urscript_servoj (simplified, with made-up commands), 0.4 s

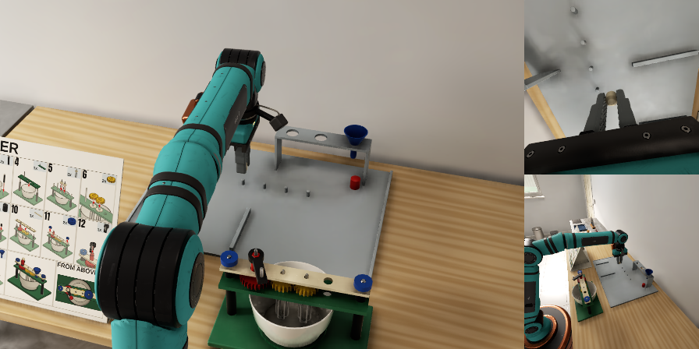R joints -9 15 82 0 83 -86, 798 122 955, 0 0 -100, -100 -10 0, 17. Base. Camera -219 -282 1801, 74 26 -62, 33 -94 0
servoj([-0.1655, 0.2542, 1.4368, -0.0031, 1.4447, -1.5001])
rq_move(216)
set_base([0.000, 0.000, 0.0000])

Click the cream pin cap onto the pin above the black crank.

servoj([-0.1166, 0.0602, 1.6024, -0.0039, 1.4793, -1.5481])
rq_move(255)
set_base([0.000, 0.000, 0.0002])
